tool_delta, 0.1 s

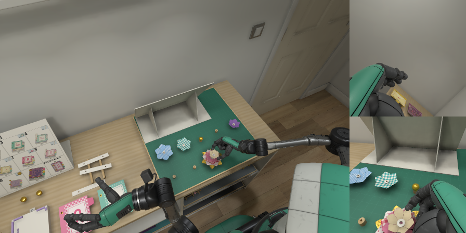R 186 920 446, -59 77 -24, -39 -1 92, 25, tips 15 18 124, 15 73 125, 6 43 70, -10 41 62, -22 39 56. L -262 582 147, -91 14 38, 40 16 90, 96, tips 15 12 123, 21 -106 124, 4 -106 125, -13 -107 122, -28 -104 102. Base. Camera 1829, -2 81 59, 100 2 0

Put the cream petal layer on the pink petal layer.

R504500503500499500485t500505499i500496499m500500500r500500500l500500500 L500500499500500500500 B500500500
